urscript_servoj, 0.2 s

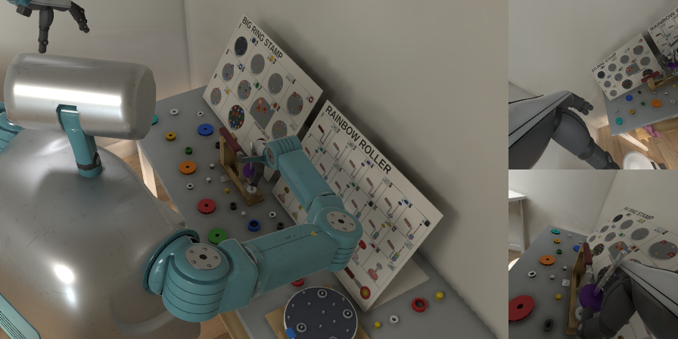R joints 77 19 -86 82 70 -44 30, 521 47 892, -20 24 -95, 76 64 0, 26, tips 16 19 106, 17 75 107, 6 44 63. L joints 75 111 -32 118 106 -82 16, 329 462 1211, 0 0 -100, -100 0 0, 96, tips 15 12 123, 21 -106 124, 4 -106 125. Torso joints 310. Base. Camera -254 -628 1975, 53 45 -72, 66 -75 1
servoj([1.3363, 0.3357, -1.5000, 1.4370, 1.2281, -0.7675, 0.5163]) # right
rq_move(185) # right
set_thumb([0.016, 0.019, 0.106]) # right
set_index([0.017, 0.075, 0.107]) # right
set_middle([0.006, 0.044, 0.063]) # right
servoj([1.3136, 1.9328, -0.5650, 2.0641, 1.8484, -1.4340, 0.2816]) # left
rq_move(0) # left
set_thumb([0.015, 0.012, 0.123]) # left
set_index([0.021, -0.106, 0.124]) # left
set_middle([0.004, -0.106, 0.125]) # left
set_torso([0.310])
set_base([0.000, 0.000, 0.0000])

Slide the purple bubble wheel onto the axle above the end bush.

servoj([1.2641, 0.3093, -1.5144, 1.3592, 1.2017, -0.7009, 0.4660]) # right
rq_move(226) # right
set_thumb([0.016, 0.023, 0.106]) # right
set_index([0.016, 0.071, 0.107]) # right
